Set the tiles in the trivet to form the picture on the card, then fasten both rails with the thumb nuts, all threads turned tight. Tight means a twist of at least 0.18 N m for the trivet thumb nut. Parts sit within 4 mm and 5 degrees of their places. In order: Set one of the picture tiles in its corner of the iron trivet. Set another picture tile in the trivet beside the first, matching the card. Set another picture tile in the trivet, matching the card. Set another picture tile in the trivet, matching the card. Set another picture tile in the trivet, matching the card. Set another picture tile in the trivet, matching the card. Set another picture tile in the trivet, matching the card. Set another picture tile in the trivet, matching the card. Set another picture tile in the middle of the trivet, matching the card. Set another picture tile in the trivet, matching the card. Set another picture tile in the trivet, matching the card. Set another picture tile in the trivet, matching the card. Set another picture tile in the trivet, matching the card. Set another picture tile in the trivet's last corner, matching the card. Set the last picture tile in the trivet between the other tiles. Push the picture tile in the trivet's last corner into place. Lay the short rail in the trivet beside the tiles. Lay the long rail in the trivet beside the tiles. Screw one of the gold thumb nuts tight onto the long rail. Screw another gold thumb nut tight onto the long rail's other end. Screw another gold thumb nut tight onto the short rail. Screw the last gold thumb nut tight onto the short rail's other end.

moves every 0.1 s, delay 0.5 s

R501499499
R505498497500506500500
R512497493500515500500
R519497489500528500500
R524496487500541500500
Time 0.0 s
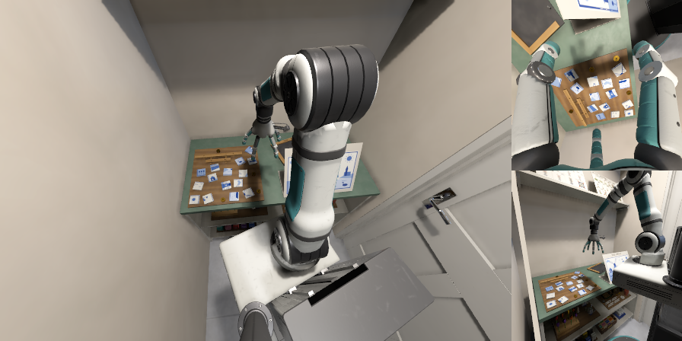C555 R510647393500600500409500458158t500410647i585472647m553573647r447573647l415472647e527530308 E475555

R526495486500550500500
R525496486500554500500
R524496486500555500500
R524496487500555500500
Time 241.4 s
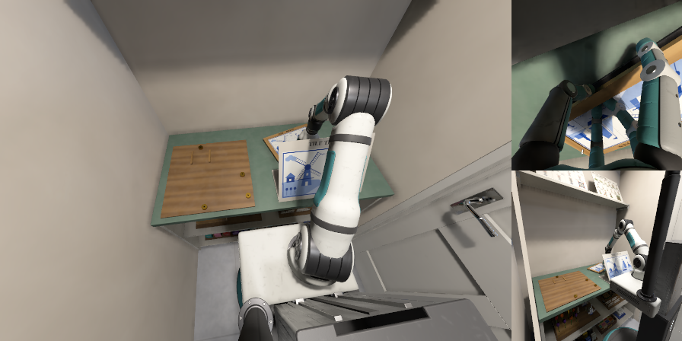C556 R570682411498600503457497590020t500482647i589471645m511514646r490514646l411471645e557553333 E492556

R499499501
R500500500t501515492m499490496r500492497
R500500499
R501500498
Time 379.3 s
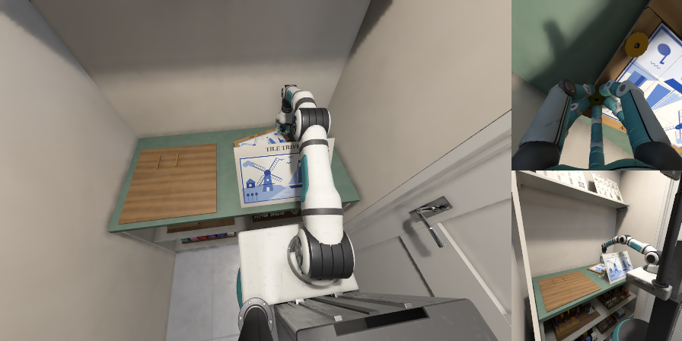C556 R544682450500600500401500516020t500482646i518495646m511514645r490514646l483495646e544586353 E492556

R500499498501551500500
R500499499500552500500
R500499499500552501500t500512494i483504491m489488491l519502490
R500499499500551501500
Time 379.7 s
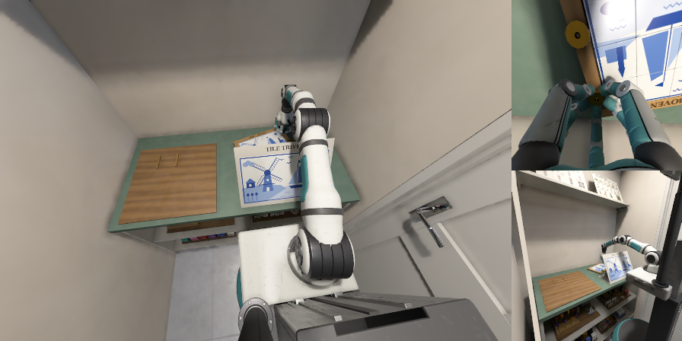C556 R544682450500600500440500580020t500482646i518495646m511514645r490514646l483495646e544587353 E492556

R499499499500551500500
R499499499500551500500
R499499499501551501500
R500499499501551501500i484503492m490488492l518502490
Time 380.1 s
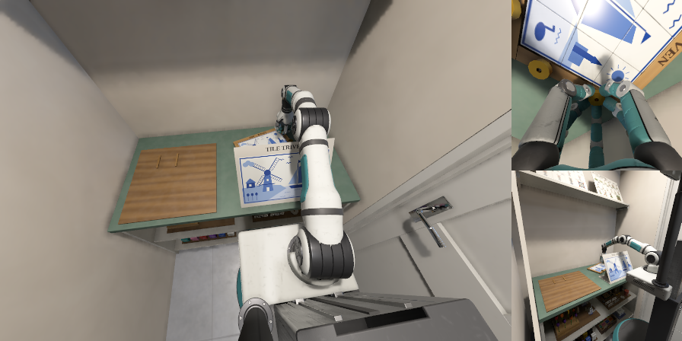C556 R544682450500600500514500599020t500482646i518495646m511514645r489514646l483495646e544586353 E492556

R500499499500542500500t500506497i492501496m495494496r505494496l509501495
R499499499500526500500t500499500i499500500m499500500r500500501l500500501
R499499499500503500500i501500500m500501500r499500500l499500500
R500499499500478500500t500499500r500500499
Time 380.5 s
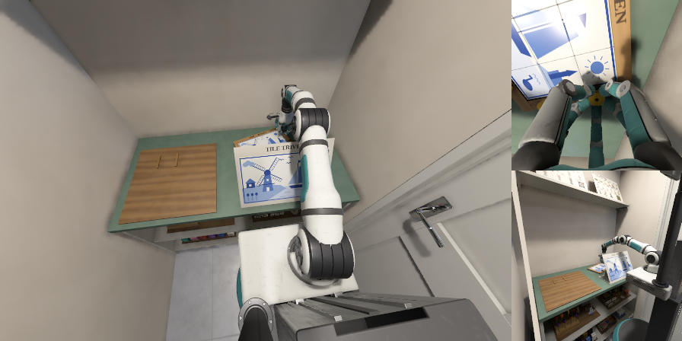C556 R544682450500600500579500562020t500482646i518495646m510515645r489514646l483495646e544586353 E492556

R500500499500461500500t500499500i501499499m501500499r500500499l500499499
R500499499501453500500t500498499i501499499m501500499r500501499l499499499
R500499499501450500500t500496500i504498500m503503500r499504500l496498500
R500499499500449500500i503499500m503503499r499504499l496499500
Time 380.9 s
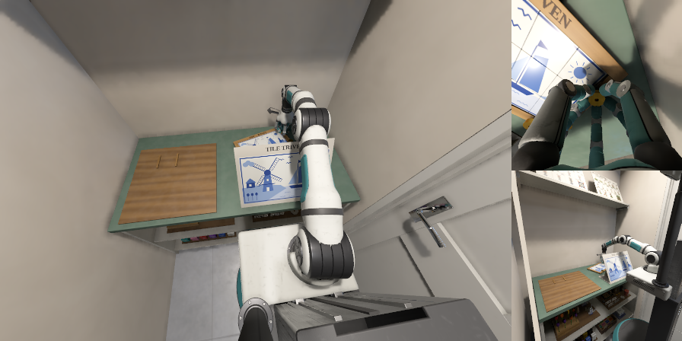C556 R544682450500600500596500527023t500481646i519495647m511516646r488515647l481495647e544586353 E492556

R501499499500448500500
R501499499500448500500t500499500i501499500m501501500r499501500l497499500
R501499499500449499500t500499500m501501501r500501501l498499500
R500499499500449499500t500499500r500501501l499499500
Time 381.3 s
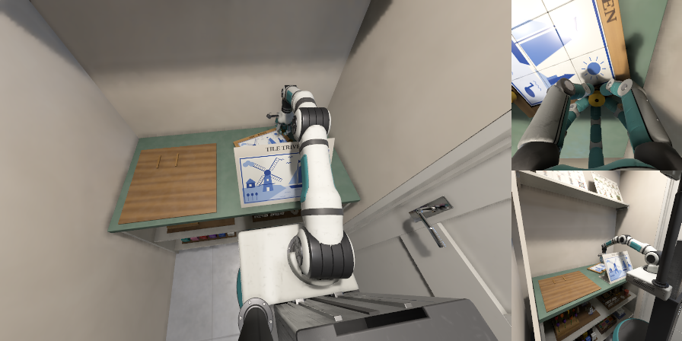C556 R544682450500600501559499581027t500478646i521494646m512517646r486517646l480494646e544586353 E492556

R500499499500449500500i501499501
R501499499500449500500t500499500m500500501
R501499499500449500500
R500499499500449500500
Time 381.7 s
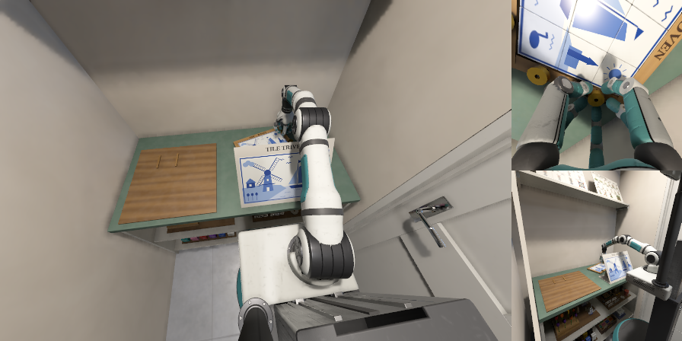C556 R544682450500600501485500599033t500476646i523493646m514520645r485520646l476493647e544586353 E492556

R500499499500449500500
R501499499500449500500
R501499499500449499500
R501499499500449499500
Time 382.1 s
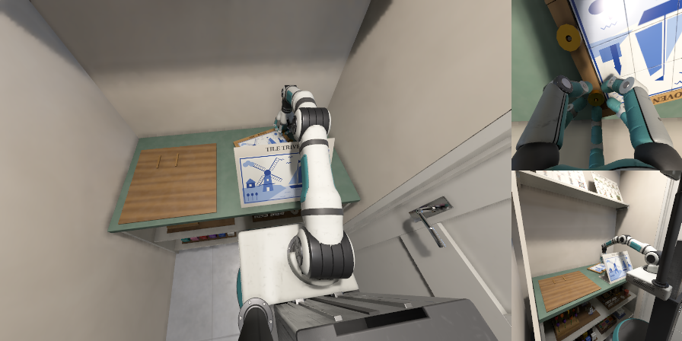C556 R544682450500600500420500560034t500475646i524492647m515520647r485520646l476492647e545586353 E492556

R500498499500448500500
R500498499500448500500t500501501i498501500m499498500r501499500l502500500
R500499499500449500500t500504501i495502500m497496500r503496500l505501500
R500499499500450500500i494502500m497496500
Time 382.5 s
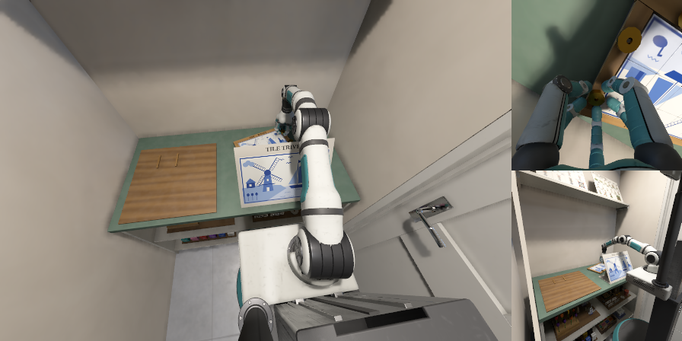C556 R544682450500600500401500488034t500475646i524492647m515520647r485520646l476492647e544587353 E492556

R501499499500462500500t500506500i494502500m497496500r503496500l505502500
R501499499501477500500t500506500i494502500m497495500r503496500l505502500
R501499499501489501500t500506500i499499499m497495500r503496500l505502500
R500499499t500502499i495500498m498497499r501498499l502501499
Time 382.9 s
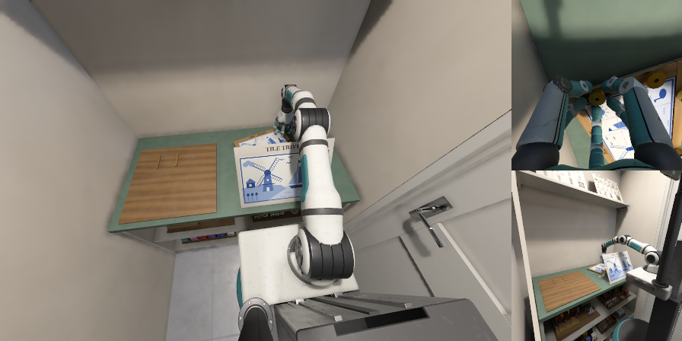C556 R544682450500600500438500421032t500476647i523493647m514519647r486519646l477492647e544587353 E492556

R500500499500500500500t500507496i488502494m494492494r505493495l509503495
Rt500510494i483504491m491488491r508489492l513505492
R500499499500501500500i484504492r508490493
R500499499500513500500m492489493l512504493
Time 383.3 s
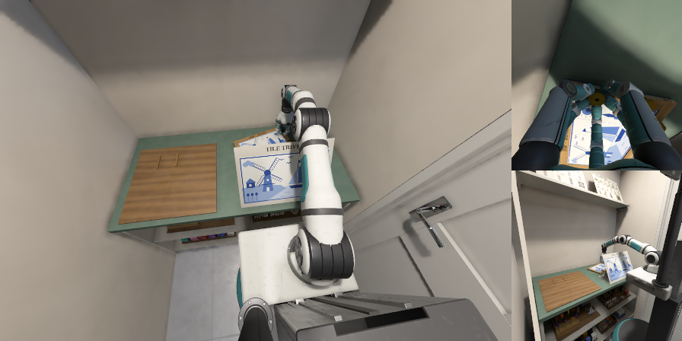C556 R544682450500600501474501403023t500481648i520495648m511516648r488516647l482494648e545586353 E492556

R500499499500529500500l512503493
R500498499500542500500
R500498499500548500500t500510495i484504492m491489492r508490493l513502493
R500499499500550500500t500511494i483504491m490487491r509488492l515503492
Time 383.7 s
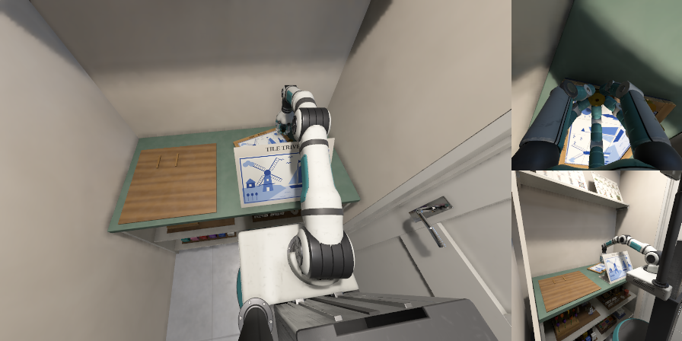C556 R544682450500600500474500403020t500482647i518495647m511515647r489515646l483495646e544586353 E492556

R500499499500551500500t500512493i481505489m489486490r510487491l517503491
R500498499500552501500t500513492i480505488m488486489l517504490
R500498499500552501500
R500498499500551500500i481505489m488486490
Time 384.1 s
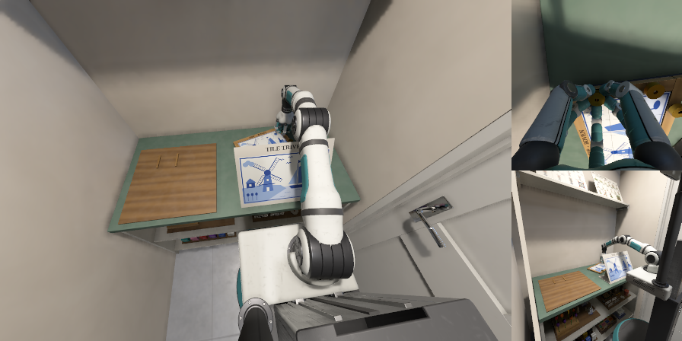C556 R544682450500600500426500433020t500482647i518495647m511515647r489515646l483495646e544586353 E492556

R500498499500551500500
R500498499500551500500
R500498499500551500500
R500498499501551500500t500513493r511487491l518503490
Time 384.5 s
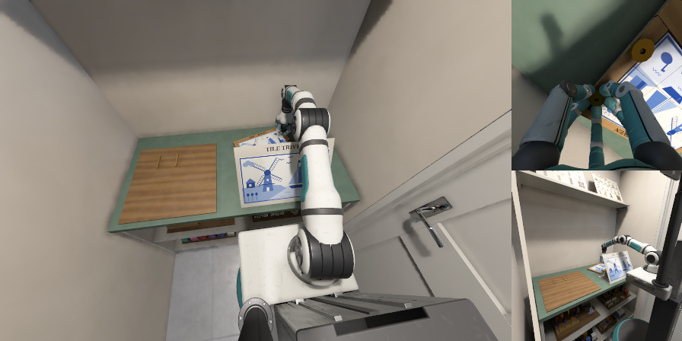C556 R544682450500600500400500504020t500482646i518495647m511514646r489514646l483495646e544587353 E492556

R500498499501552500500
R500498499500552500500
R500498499500551500500
R500498499500551500500
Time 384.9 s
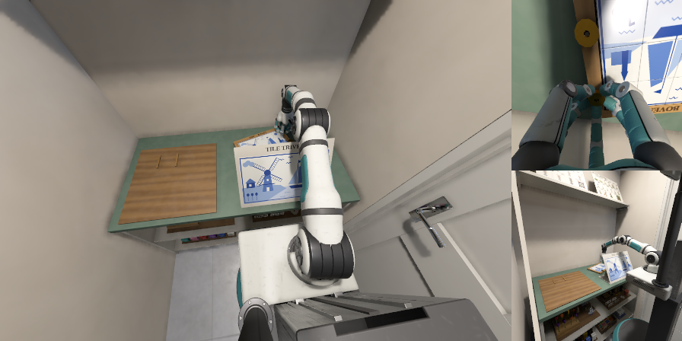C556 R544682450500600500431500572020t500482646i518496647m511514646r489514646l483495646e544587353 E492556

R500498499501551500500
R500499499501551500500
R499499499500551501500
R500498499500552501500
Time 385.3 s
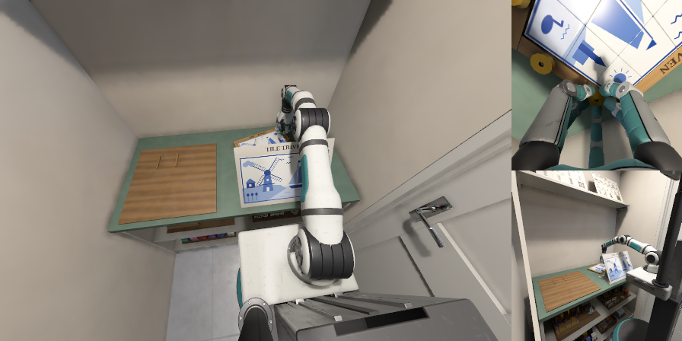C556 R544682450501600500502500600020t500482646i518496647m511514646r489514646l483494646e544587353 E492556

R500498499500549500500t500510495i485503493m491489493r509490493l514502493
R500499499500535500500t500503499i495501498m497496498r503497498l505501498
R499498499501518500500t500499500i501500500m501500500r500501500l499500500
R500498499500493500500
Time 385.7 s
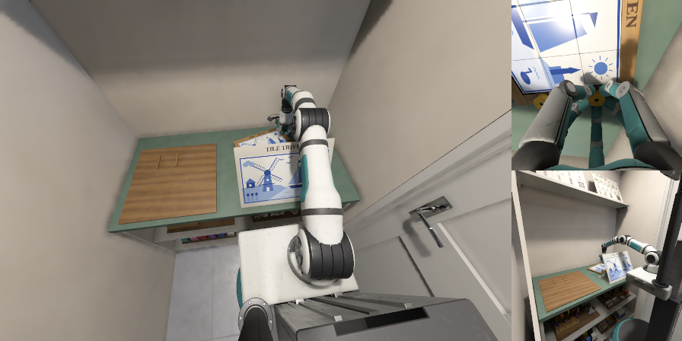C556 R544682450500600500571500570020t500482646i518496647m510514646r489514646l483494646e544587353 E492556

R500499499500470500500t500499499m500500499r500500499
R500499499500457500500i500499499m500500499r500500499l500499499
R500499499500451500500t500497499i503498499m502502499r499502499l498499499
R500499499500449500500t500495500i506497499m504505499r498505499l495498499
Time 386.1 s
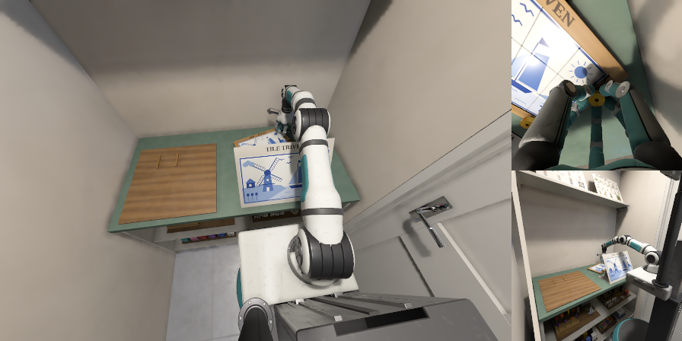C556 R544682450500600500597500525022t500481647i519496647m511515647r488515646l481495647e544586353 E492556

R501499499500449500500t500494501i505497500m504505500r498505500l494498500
R501499499500449500500t500497501m502503501r499503501l496499501
R501499499500449500500l499500501
R500499499500449500500
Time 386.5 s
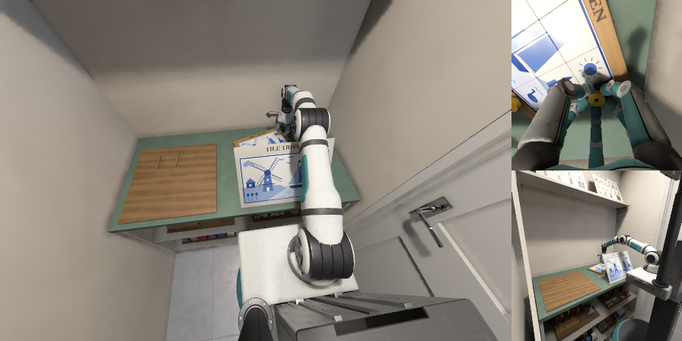C556 R544682450500600500568500574026t500480646i520495646m512517646r486517646l480493646e544587353 E492556

R500499499500449500500
R501499499500449500500
R501499498500448500500
R501499498500448500500
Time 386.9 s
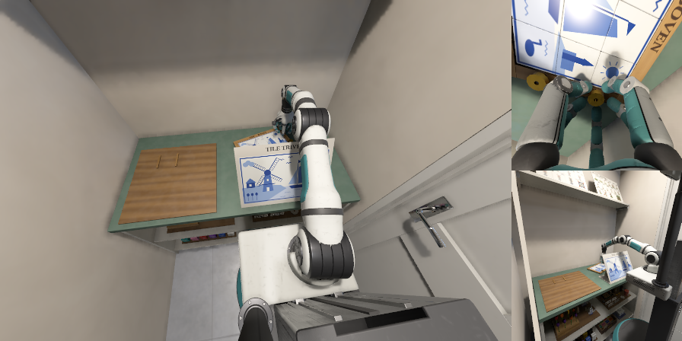C556 R544682450500600500497500600036t500475647i524492646m515521647r485521647l475492647e544587353 E492556

R500499499500449500500
R500499499500449500500
R500499499500449500500
R501499499500449500500
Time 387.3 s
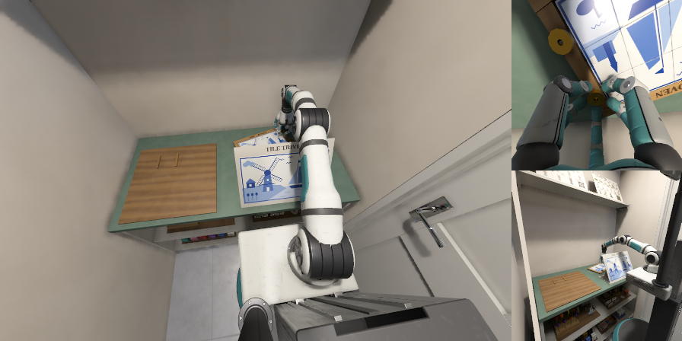C556 R544682450500600500428500569035t500475647i525492646m515521647r485521647l476492647e545586353 E492556

R501499499500449500500
R501499499500449500500
R500498499501449500500t500503500i498501500m498497500r502497500l503501500
R500499499501449500500t500505500i496501500m497495500r503496500l505502500
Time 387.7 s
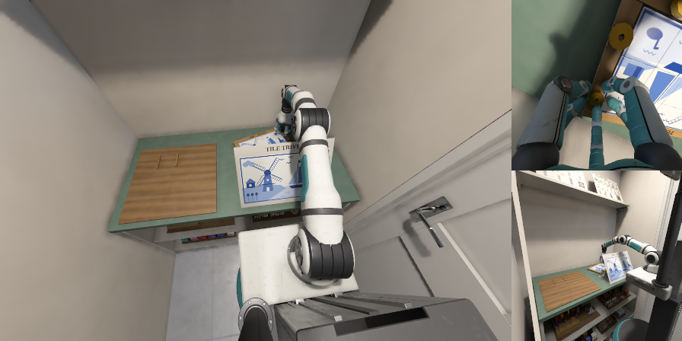C556 R544682450500600500400500499035t500475647i525492646m515521647r485521647l476492647e545587353 E492556

R500499499500453500500t500505500m497495500r503496500l505502500
R501499499500467500500t500505500i496501500m496495500r503495500l505502500
R501499499500482500500t500505500i496501500m496495499r503495500l505502500
R501498499500493500500t500503500i495501500m499499499r503495500l505502500
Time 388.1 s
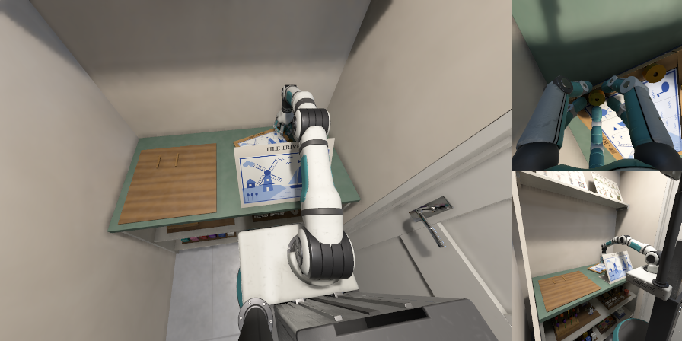C556 R544682450500600500429500429034t500475647i524492646m515520647r485520647l476492647e545587353 E492556

R500499499t500502499i499500500m498497499r502498499l502500499
Rt500507496i493502496m494491495r506493495l509503495
Rt500512494i486504492m490485491r510487491l515505491
R500499499500505500500t500514492i482506489m488482488r512484488l519506489
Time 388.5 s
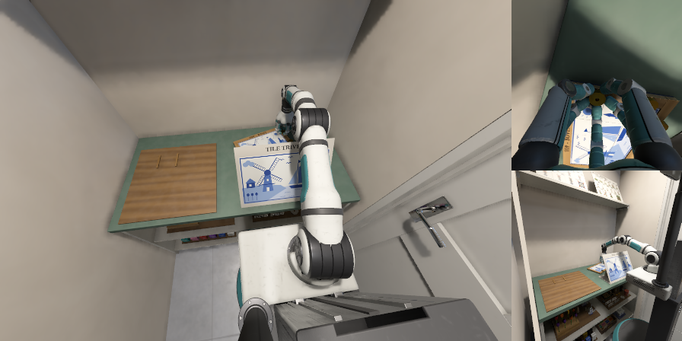C556 R544682450500600500473500404023t500481647i520494647m511516648r488516647l481494647e544587353 E492556

R501499499500520500500r512485489l518506489
R501499499501535500500l518505489
R501498498501544500500m487484488
R501498498500549500500l518504489
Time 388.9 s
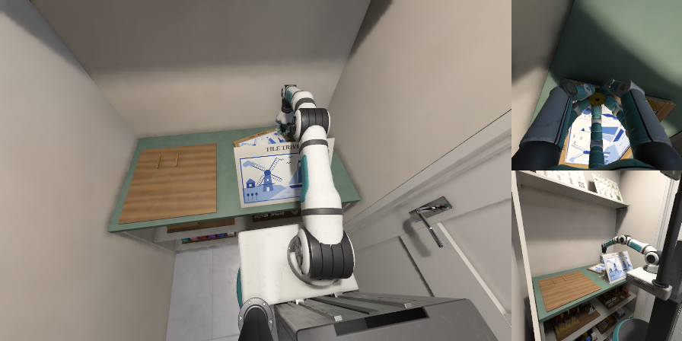C556 R544682450500600500474500403021t500482647i519494646m511515647r489514647l483495647e544587353 E492556

R501499499500551500500
R501499498500551500500
R500498498500551500500
R500499498500552500500
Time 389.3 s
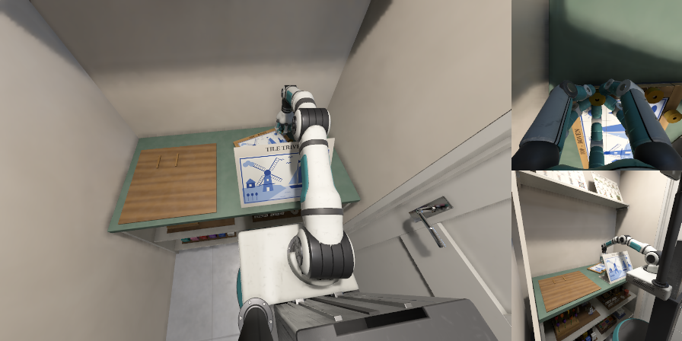C556 R544682450500600500434500425020t500482647i519494646m511514647r490514647l483496646e545586353 E492556

R500499498500552500500
R500499498500551501500l518503490
R500499498500551501500
R500499498500551500500
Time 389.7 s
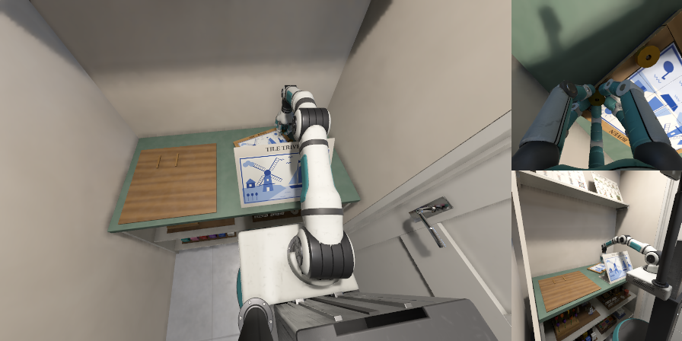C556 R544682450500600500400500492020t500482647i518494646m511515647r489514647l483495647e544586353 E492556

R500499498500551500500
R500499498500551500500
R500499499500552500500
R499499499500552500500
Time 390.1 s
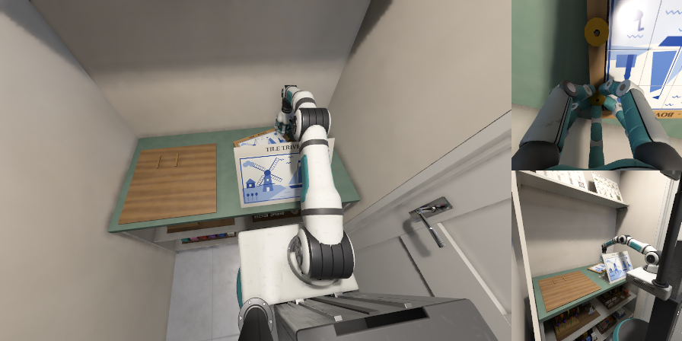C556 R544682450500600500423500564020t500482647i518494646m510515647r489514647l483495647e545586353 E492556

R499499499500551501500
R500499499500551501500
R500499499500551500500
R499499499500551500500
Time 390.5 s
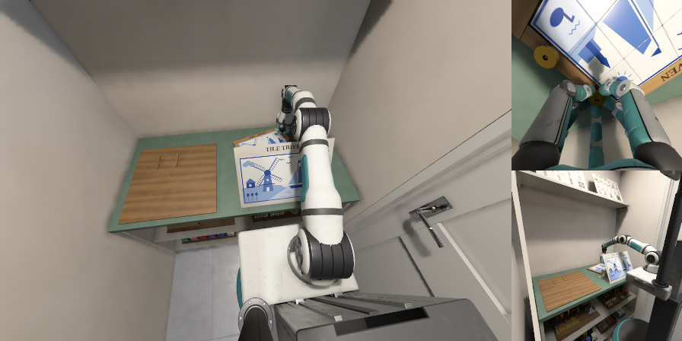C556 R544682450501600500490500600020t500482646i518494646m510515647r489514647l483495647e544586353 E492556

R499499499501551500500
R500499499501544500500t500507497i491504496m493491495r507492495l511502495
R500499499500530500500t500501500i499500500m499499500r501499500l501500500
R500498499500508501500t500499500i501500500m501500500r500501500l499500500
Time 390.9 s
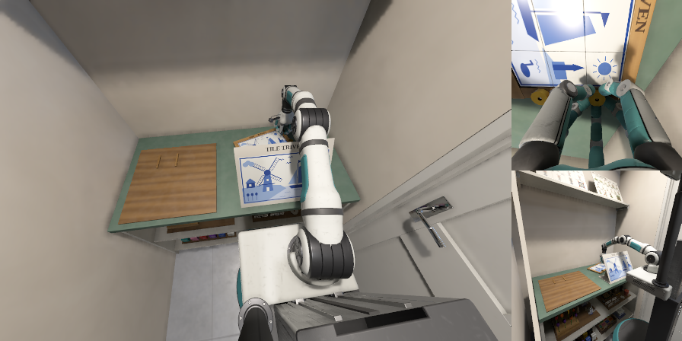C556 R544682450500600500563500578020t500482646i518494646m510515647r489514647l483495647e544587353 E492556

R500499499500483501500m500500499
R500499499500464500500t500499499i501500499m500500499r500500499l500500499
R500499499500454500500i501499499m501500499r500500499l499500499
R500499499500450500500t500495499i504498499m503503499r498503499l496498499
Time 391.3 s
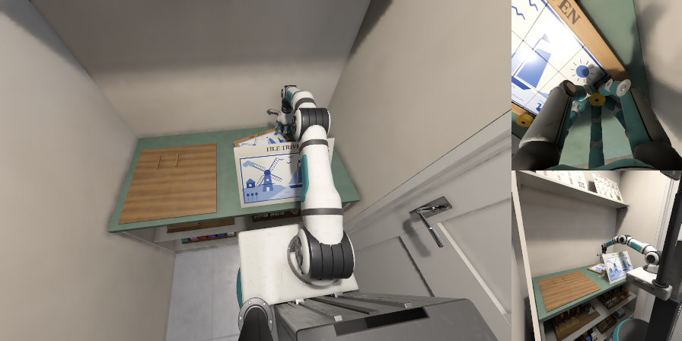C556 R544682450501600500596499526021t500482647i519494646m511515648r489514647l483495647e544587353 E492556

R500499500500449500500t500494500i505498500m505505499r498506499l493498499
R500499499500449500500i504499501r498507499l495498500
R501499499500449500500i501500501m502502500r499504500
R501498499500449500500r500501501
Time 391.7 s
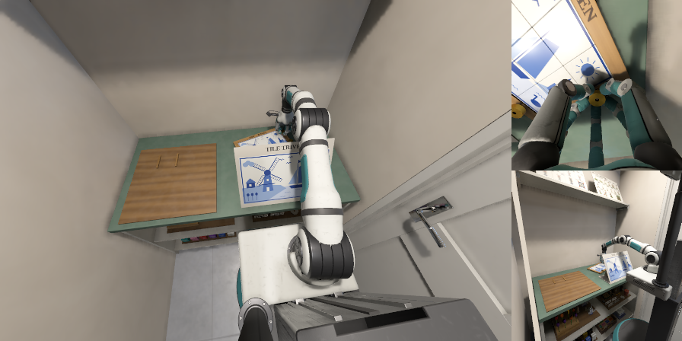C556 R544682450500600500576500565025t500480646i520494646m511517647r486515647l481494647e544587353 E492556

R501499499500449500500
R500499499500449500500
R500499499500449500500
R501499499500448500500
